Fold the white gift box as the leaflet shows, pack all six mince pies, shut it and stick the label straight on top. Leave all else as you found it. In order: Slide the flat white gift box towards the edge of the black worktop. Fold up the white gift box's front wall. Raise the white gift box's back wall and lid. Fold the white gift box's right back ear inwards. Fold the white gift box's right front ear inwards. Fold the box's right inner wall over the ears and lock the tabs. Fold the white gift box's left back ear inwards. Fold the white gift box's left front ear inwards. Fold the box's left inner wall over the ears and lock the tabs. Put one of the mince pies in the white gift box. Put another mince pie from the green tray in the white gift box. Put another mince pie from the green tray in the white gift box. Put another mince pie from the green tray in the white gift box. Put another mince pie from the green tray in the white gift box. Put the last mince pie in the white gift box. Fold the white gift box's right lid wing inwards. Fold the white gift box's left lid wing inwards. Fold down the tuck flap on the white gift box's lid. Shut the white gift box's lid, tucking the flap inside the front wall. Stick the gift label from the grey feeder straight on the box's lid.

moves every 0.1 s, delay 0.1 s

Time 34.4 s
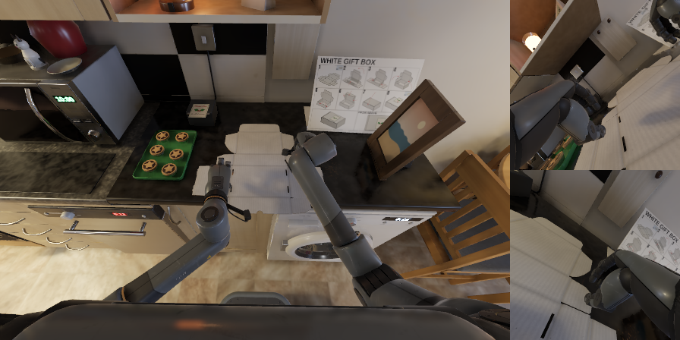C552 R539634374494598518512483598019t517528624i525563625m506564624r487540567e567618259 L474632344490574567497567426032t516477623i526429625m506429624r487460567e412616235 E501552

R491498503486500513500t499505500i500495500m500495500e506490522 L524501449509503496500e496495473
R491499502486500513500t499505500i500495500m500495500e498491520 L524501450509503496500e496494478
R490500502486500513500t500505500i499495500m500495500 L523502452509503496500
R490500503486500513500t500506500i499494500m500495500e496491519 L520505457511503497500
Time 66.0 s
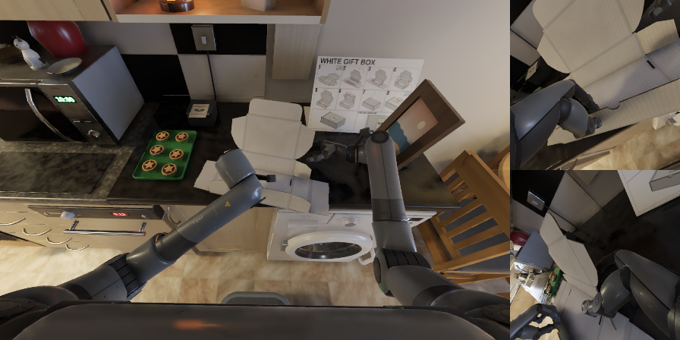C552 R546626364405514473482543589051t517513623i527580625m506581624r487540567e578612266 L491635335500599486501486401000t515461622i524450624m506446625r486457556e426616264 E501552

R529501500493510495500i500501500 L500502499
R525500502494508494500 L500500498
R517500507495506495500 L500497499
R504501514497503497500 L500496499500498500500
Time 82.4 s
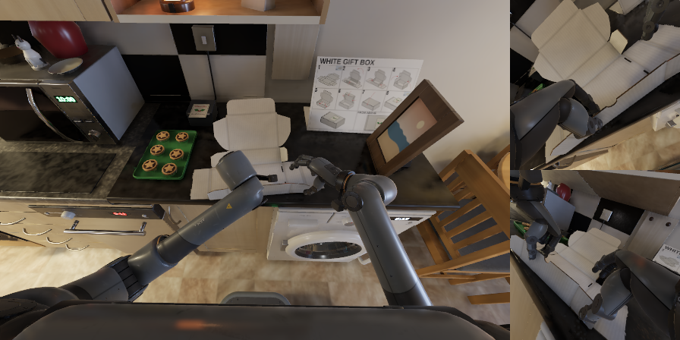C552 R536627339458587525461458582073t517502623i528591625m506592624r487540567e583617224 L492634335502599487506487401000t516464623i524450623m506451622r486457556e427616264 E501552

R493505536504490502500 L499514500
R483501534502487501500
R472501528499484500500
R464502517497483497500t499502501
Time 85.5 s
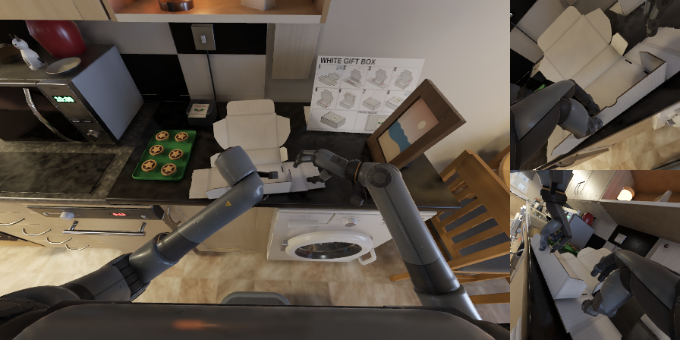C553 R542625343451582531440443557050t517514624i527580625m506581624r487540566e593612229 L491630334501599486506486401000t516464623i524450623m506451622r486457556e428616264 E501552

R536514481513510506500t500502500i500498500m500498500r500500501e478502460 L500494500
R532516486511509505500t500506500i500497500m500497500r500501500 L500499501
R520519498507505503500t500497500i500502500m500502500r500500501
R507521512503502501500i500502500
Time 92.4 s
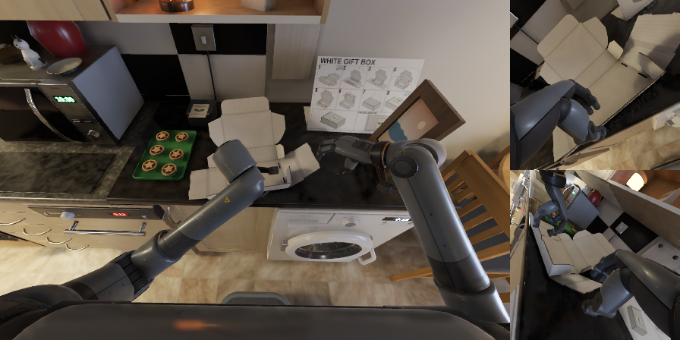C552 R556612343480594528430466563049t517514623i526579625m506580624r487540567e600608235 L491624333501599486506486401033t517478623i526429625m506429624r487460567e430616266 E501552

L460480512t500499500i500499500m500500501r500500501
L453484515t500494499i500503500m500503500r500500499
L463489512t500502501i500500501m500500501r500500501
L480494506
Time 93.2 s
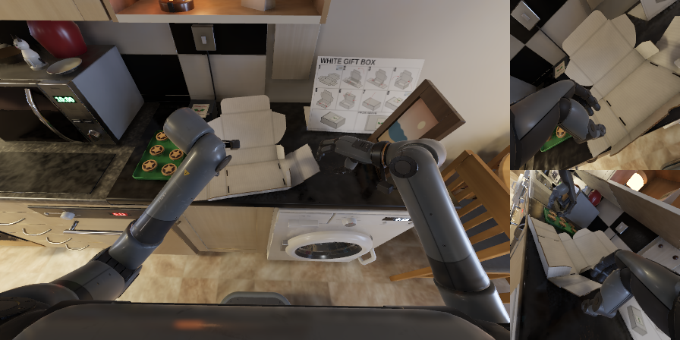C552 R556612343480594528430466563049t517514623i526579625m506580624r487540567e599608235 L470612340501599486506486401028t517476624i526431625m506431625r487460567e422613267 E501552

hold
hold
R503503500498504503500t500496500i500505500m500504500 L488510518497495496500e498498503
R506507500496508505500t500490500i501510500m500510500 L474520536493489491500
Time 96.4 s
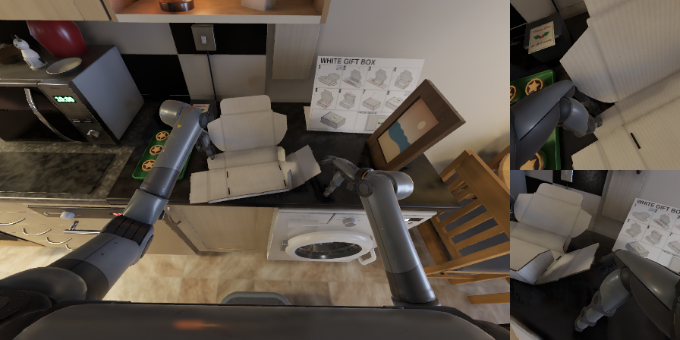C552 R559637346458590515493480598096t517489622i529605624m506605624r487540567e582618228 L457636372532587463515457411000t517460623i524447625m506448624r487460560e428606282 E501552

hold
Lr500499499
hold
R501498498
hold
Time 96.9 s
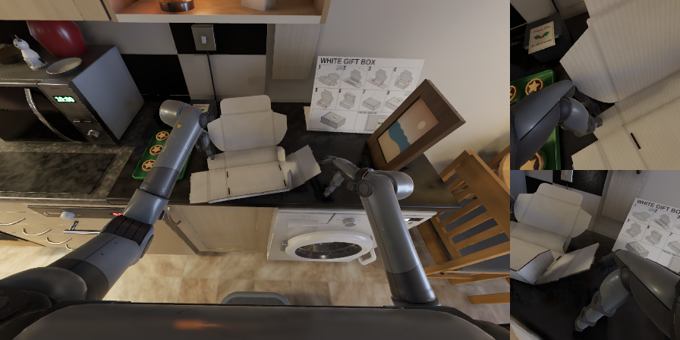C552 R559637346458590515493480598096t517489622i529605624m506605624r487540567e582618228 L457636372532587463515457411000t517461623i524447625m506448624r487458557e428605282 E501552

hold
hold
L501497495508500502500
L502494490516499503500
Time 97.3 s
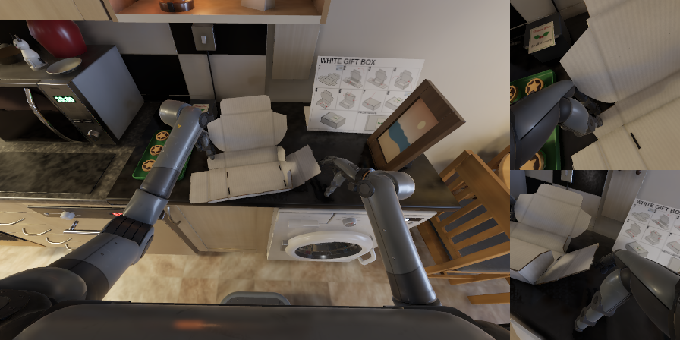C553 R559636346458590515493481598096t517489622i529605624m506605624r487540567e582617228 L457636372532588464515458410000t517461623i524447625m506448624r487458557e428606282 E501552

L502494487519499503500
L503496487519500503500
L503497488519500503500
L502499489519500503500
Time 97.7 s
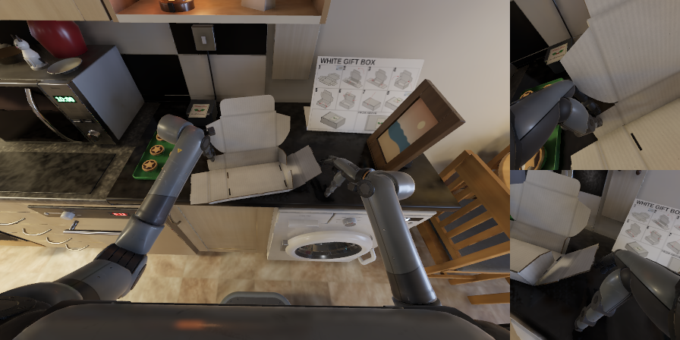C552 R559636346458590515493480598096t517489622i529605624m506605624r487540567e582617228 L458633369528596491517486403000t517461623i524447625m506448624r487458557e425613269 E501552

L502500489519500503500
L503501488519500503500i498520490m500512493r500499499
L503503488519501504500e496507462
L503504489518501504500e498506463
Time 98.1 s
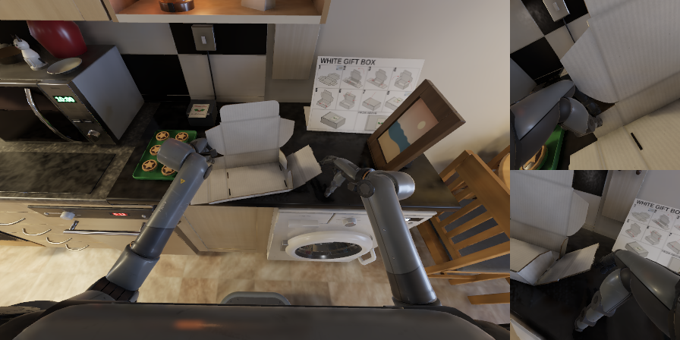C552 R559636346458590515493480598096t517489622i529605624m506605624r487540567e582617228 L458632365523596519518515403000t517461623i524447625m506448624r486457556e423618253 E501552

L502505492514500502500e502504471
L502506495509500501500e503503480
L501506498504500501500
hold
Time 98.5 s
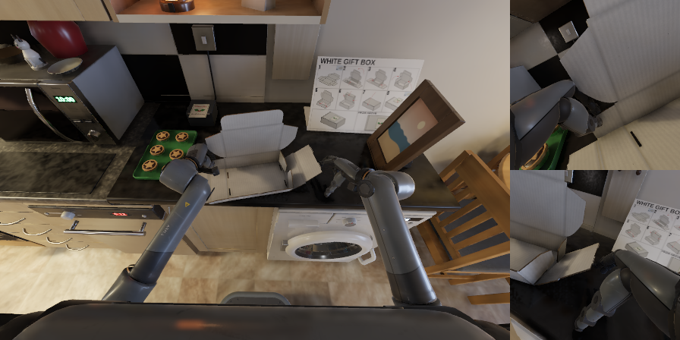C552 R559636346458590515493480598096t517489622i529605624m506605624r487540567e582617228 L459632362520591536516533407000t517460623i524447625m506448624r486457556e423620241 E501552

hold
L501505500
Re514494499
R500500501e532485498
Re539479498
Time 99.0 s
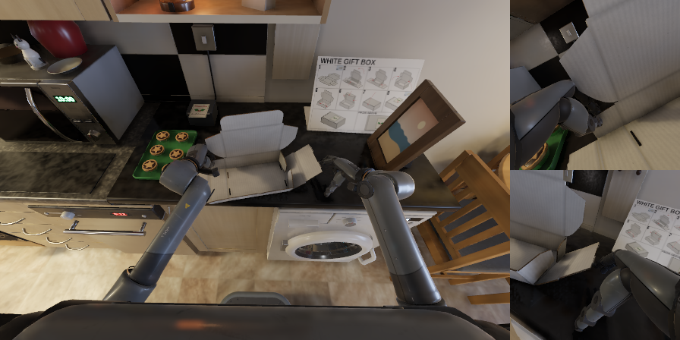C552 R559636346458590515493480598096t517489622i529605624m506605624r487540567e585616228 L459632362520591536517534407000t517460623i524446625m506448624r486457556e424620240 E501552

Re538476500
R500500501e536474502
Re534472504 Li498522490m500511494
Re531471506
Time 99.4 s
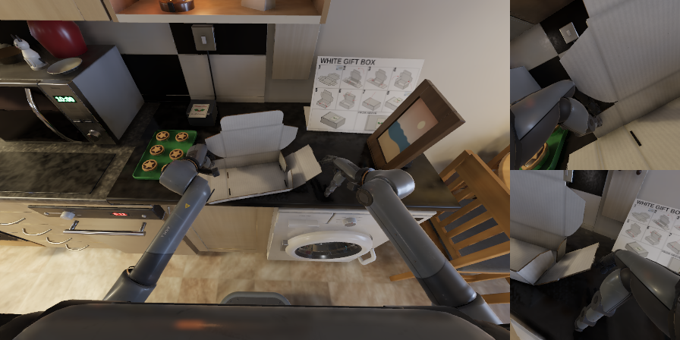C552 R559636346459590515493481598096t517489622i529605624m506605624r487540567e601606228 L459632362520591536517534407000t517460623i524446625m506448624r486457556e423620240 E501552

R500500501e528471507
Re525470509
Re523470510
Re520471511
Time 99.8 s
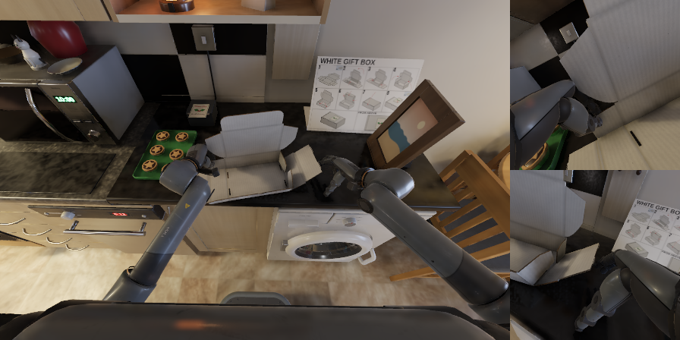C552 R559636346459590515493481598096t517489622i529605624m506605624r487540567e613594231 L459632362520591536517534407000t517460623i524447625m506447624r486457556e423620240 E501552

Re516473511
Re513474511
Re511475511
R500500501e509478511
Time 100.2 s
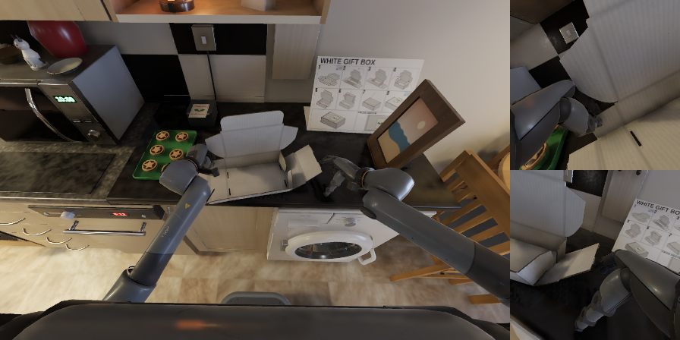C552 R559636346458590515493481598096t517489622i529605624m506605624r487540567e621582236 L459632362520591536517534407000t517460623i524447625m506447624r486457556e423620240 E501552

Re507480512
R493498498503501500500e501497500
R477493491510502501500e487531478
R466489486515504502500e472557461
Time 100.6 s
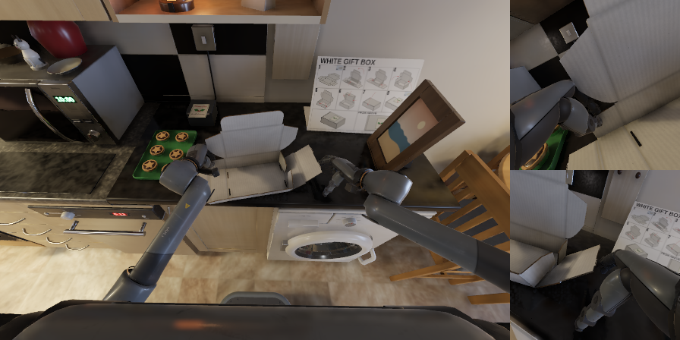C552 R557635345459589519494477597096t517489622i529605624m506605624r487540567e623575238 L459632362520591536517534407000t517460623i524447625m506447624r486457556e423620240 E501552

R466488486516507501500e458563457
R471491488515510499500e447560458 Li498522488
R476495490513513497500e437553460
R479497490511516495500e430544463
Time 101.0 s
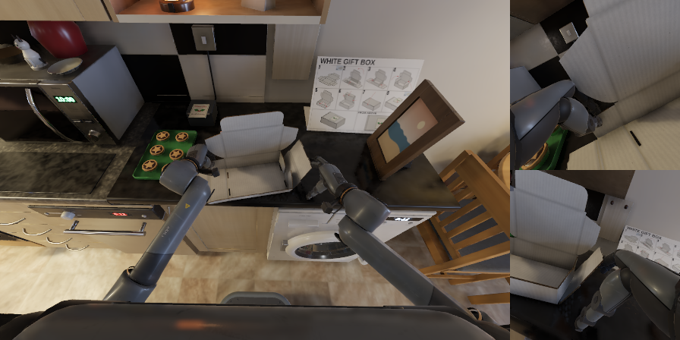C552 R543630340462582543505456589096t517489622i529605624m506605624r487540567e607600222 L459632362520591536517534407000t517460623i524447625m506447624r486457556e423620240 E501552

R480497490509516494500e426534468 L501505501
R480498491507516493500e427523474
R479499493505515493500e438513482
R482500495503511494500e460507492
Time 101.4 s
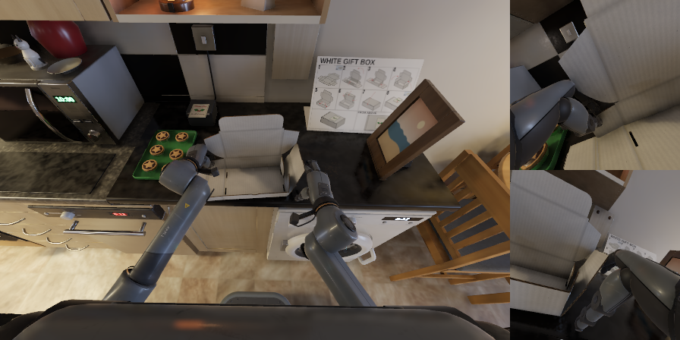C552 R536628336482578560522444580096t517489622i529605624m506605624r487540567e577615208 L459632362521591536517533407000t517460623i524446625m506447624r486457556e423620241 E501552

R489501499502505496500e483503499 L502505500
Lt504474488i498524489
hold
hold
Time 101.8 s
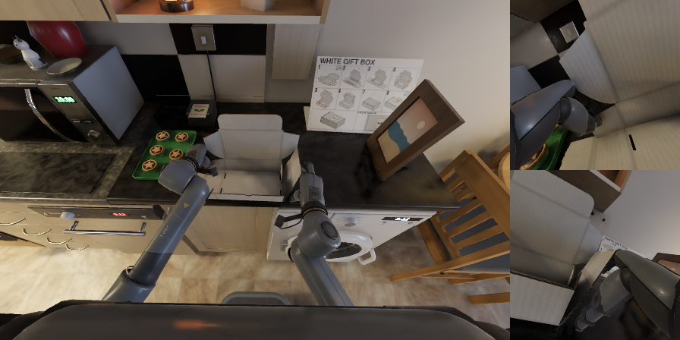C552 R533628335488576564526441576096t517489622i529605624m506605624r487540567e566616204 L458632362521591536517533407000t517459623i524446625m506446624r486457556e423620240 E501552

R494501493498494497500
R492500485498489497500i500501500
R492500481498488498500
R493501482498490498500
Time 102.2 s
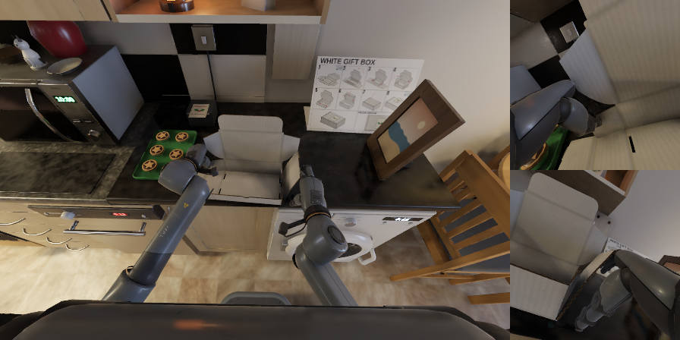C552 R531628331483577561518441579096t517489622i529605624m506605624r487540567e571614202 L458632362521591536517533407000t516460623i524446625m506445625r486457556e423620240 E501552

R491501487499497499500
R489501492500506499500i500502499
R487501495499513498500e468504493 L502505501i498523488m500515492
R486501497499516498500i500503499e479507504
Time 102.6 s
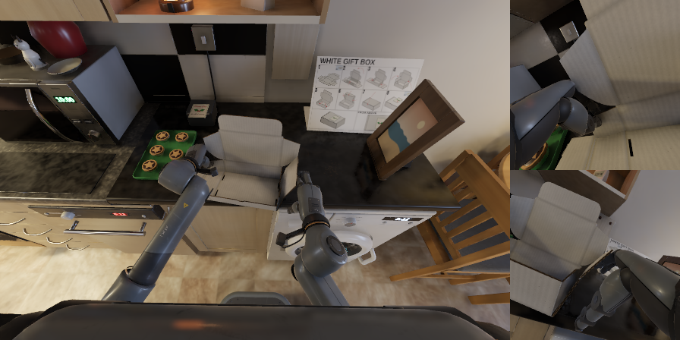C552 R529628325486578561521442579096t517488622i529604624m506605624r487540567e568611196 L458632362521591536517533407000t516460623i524447625m506445625r486457556e423620240 E501552

R487501499500517499500e488510514
R489501501500517498500e491511520
R490502503499513497500e491511521
R489501506499508497500i500499500e493510520 Lt507475488m500517491
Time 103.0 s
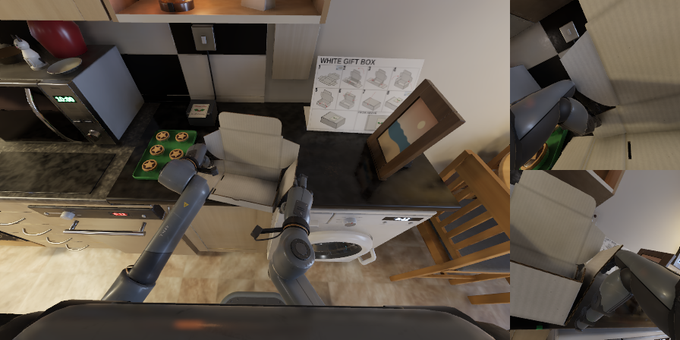C552 R525627324502577563540441570096t517488622i529607623m506605624r487540567e562614200 L458632363521591536517533407000t515459623i524446625m506444626r486457556e423620241 E501552

R489501511499498496500e505509521
R491501516499490495500t500502501i499494502m500497500e514506520
R493501515498488494500t500504501i499491501m500495500
R493501513499489494500t500505501i499492501m500495500
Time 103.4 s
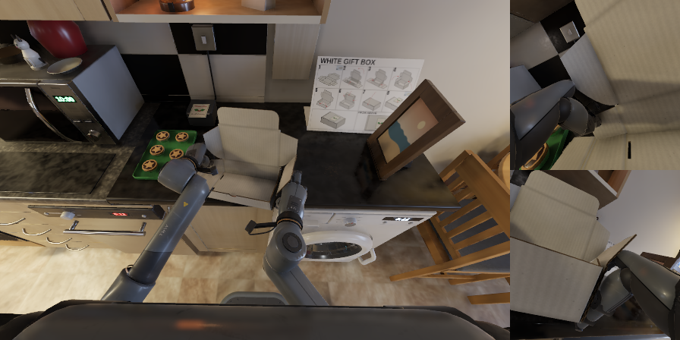C552 R522627329501577564535440571096t517489623i529603624m506604624r487540567e564617207 L458632363521591536517533407000t516459622i524445626m506443626r486457556e423620241 E501552

R493500509499491495500t500505501m500495500 Lt505472486i498520491m500517490
R493500506499493495500m500496500
R493500506500494495500
R492502506500493495500
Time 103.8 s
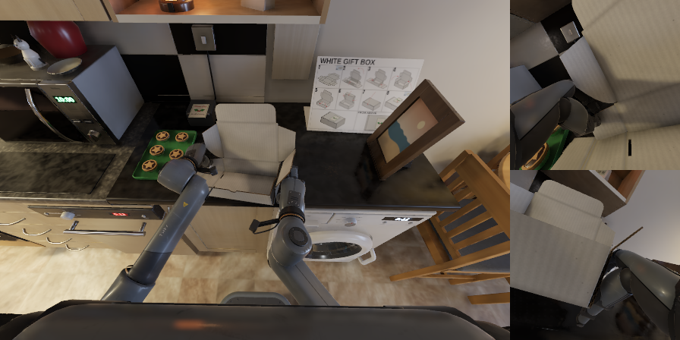C552 R521627332499576565526438574086t517495624i528597625m506598624r487540567e568618211 L458632363521591536517533407000t515458622i524444626m506443626r486457556e423620241 E501552

R491503506499493495500
R491503505499494496500 L505507500
Rt500501500i500496501m500497500r500500499
Rt500508502i499492501m500494500r500500497
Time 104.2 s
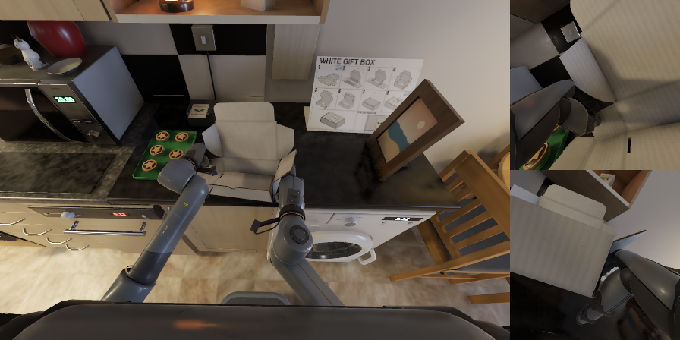C552 R520627333498575566521436574086t517495624i528599624m506597624r487540567e569618212 L457632363520591536517533407000t516457622i524442626m506443626r486457556e423620241 E501552

Rt500512502i499491501m500493500
Rt500509501m500496500r500500497
Rt500495498i500499500m500505500r500500502 L505507499
hold
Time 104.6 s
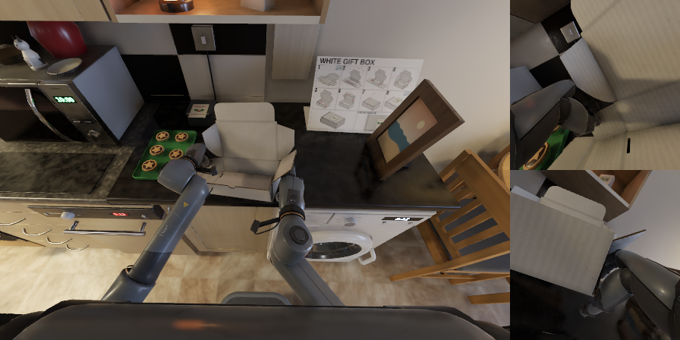C552 R520626333498575566521435573071t517506626i528597625m506590624r487540564e569618212 L457632363520591536517533407000t516457621i524442626m506443626r486457556e423620241 E501552

R494502502494494500500
R497500502489491505500
R498498502486488508500i500496501
R499498502486487509500i499495501e522499514 L505507499500501501500
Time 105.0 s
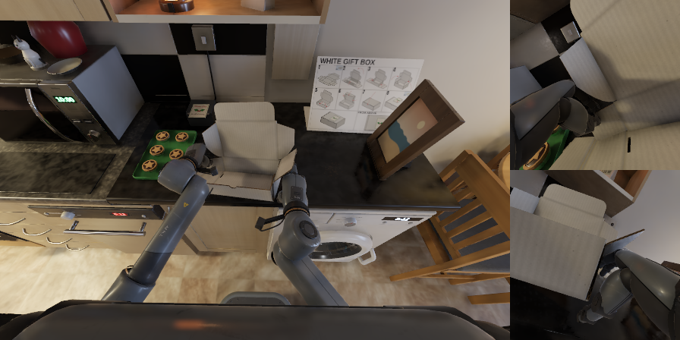C552 R521626333489580559520444580085t517497624i528600624m506596624r487540566e570618212 L458632363520591536517533407000t516457621i524442626m506443626r486457556e423620241 E501552

R500499503486487509500i499494501
R500501505487486509500i499494501
R501503507488484510500i499493501
R501504509489483510500i499492501
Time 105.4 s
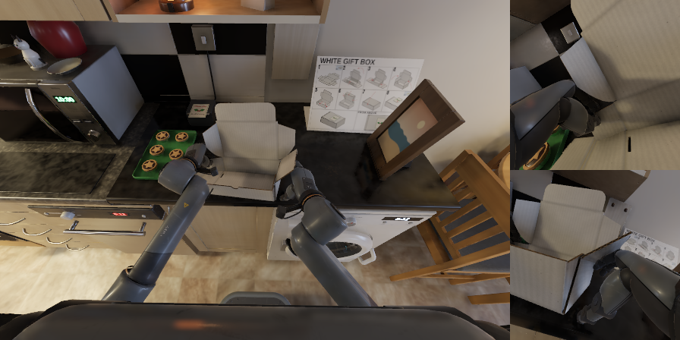C552 R523626334468585541514461591084t517497624i528599624m506596624r487540566e579617217 L457632363520591537517534407000t516457621i524442626m506443626r486457556e423620241 E501552

R501505511489484510500
R500506512489484510500i499493501
R500506513488485510500
R499506514486488511500
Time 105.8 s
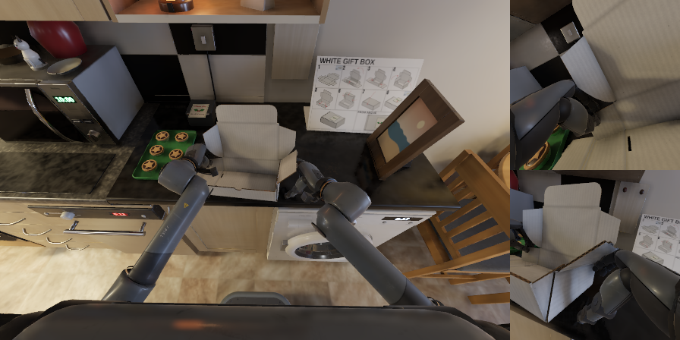C552 R526628338448582522502476597082t517497624i528595625m506596624r487540566e595610226 L457632363519591537517534407000t515456621i524442626m506443626r486457556e423620241 E501552

R499506515485490511500
R499505516485490511500i500499500 L506505500
R499505516485490510500i500501500
R499505517486490510500i500504500
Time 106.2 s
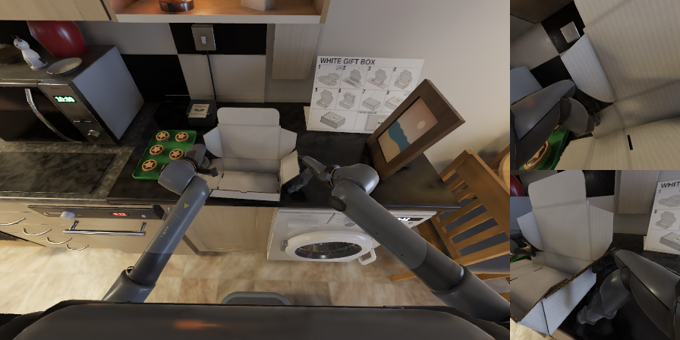C552 R528630343433574499493496600079t517497624i527590625m506596624r487540566e607601240 L457632362519591537517534407000t515456621i524442626m506444625r486457556e423620240 E501552

R499504519487490510500i501506500
R499504520487490509500i501509499
R498503517489490508500i501510499
R496502513492492506500i501511498e492497526
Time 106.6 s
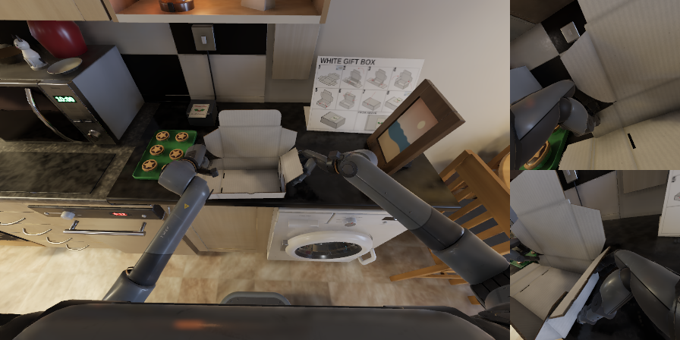C552 R530632351425562478481513597079t517497624i527590626m506596624r487540566e610594254 L457632362519591537517534407000t515456621i524443626m506444625r486457556e423620240 E501552

R495502507495494504500i501512498e494498517
Ri501512498
Ri501511498
hold
